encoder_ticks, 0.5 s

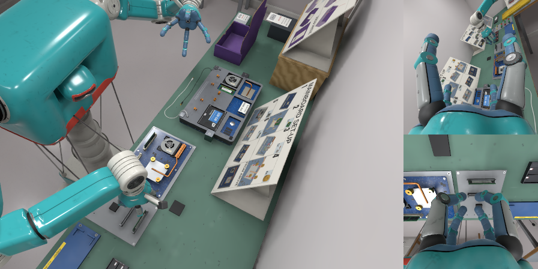R joints 77 63 -67 108 -88 89 22, 450 -249 99, -1 0 -100, -78 -63 1, 26, tips 0 -20 123, 19 0 123, 0 19 123, -20 0 123. L joints 16 57 15 128 -58 55 -119, 380 231 315, 31 -95 -7, -95 -31 5, 126, tips 0 73 123, 73 0 123, 0 -73 123, -73 0 123. Torso joints 382. Base. Camera 661 -440 866, -14 53 -84, 92 37 8
2927,2763,1281,3272,1046,3063,2295,26,0,-20,123,19,0,123,0,19,123,-20,0,123,2233,2699,2224,3499,1390,2676,697,126,0,73,123,73,0,123,0,-73,123,-73,0,123,382,0,0,2048

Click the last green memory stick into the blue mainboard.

2900,2793,1281,3249,1032,3042,2241,25,0,-19,123,19,0,123,0,19,123,-20,0,123,2233,2700,2224,3500,1390,2676,698,126,0,73,123,73,0,123,0,-73,123,-73,0,123,382,0,0,2048
